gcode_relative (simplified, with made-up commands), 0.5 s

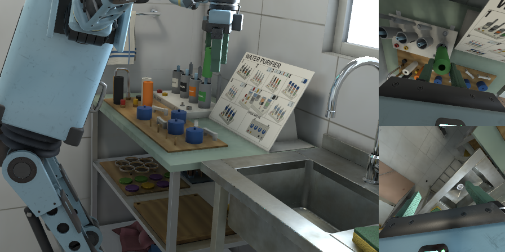R 334 -371 352, -1 0 -100, 42 91 0, 110. L 554 420 268, -3 13 -99, 21 -97 -14, 39. Base. Camera -30 -1491 543, 25 93 -28, 97 -24 6

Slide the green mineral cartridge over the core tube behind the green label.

T2 G91 G1 X-0.7 Y4.2 Z-5.8 A0.0 B0.0 C0.0 S29.0
